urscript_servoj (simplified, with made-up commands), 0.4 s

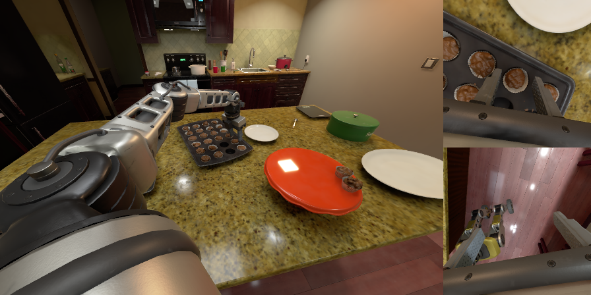R joints 10 136 15 98 141 -104 17, 299 -356 396, 0 0 -100, 0 -100 0, 110. L joints 94 53 -112 47 -73 64 -8, 571 507 52, 24 1 -97, 1 -100 0, 49. Torso joints 464. Base. Head 49 35. Camera 97 66 440, 53 62 -58, 76 -65 0
right: servoj([0.1694, 2.3702, 0.2703, 1.7156, 2.4525, -1.8131, 0.3030])
right: rq_move(0)
left: servoj([1.6437, 0.9244, -1.9612, 0.8262, -1.2792, 1.1217, -0.1376])
left: rq_move(140)
set_torso([0.464])
set_base([0.000, 0.000, 0.0000])
set_head([0.8608, 0.6194])

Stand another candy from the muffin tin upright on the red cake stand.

right: servoj([0.1682, 2.3711, 0.2709, 1.7152, 2.4530, -1.8127, 0.3031])
left: servoj([1.6080, 0.9270, -1.9567, 0.8326, -1.2776, 1.0753, -0.1353])
left: rq_move(147)
set_base([0.000, 0.000, 0.0001])
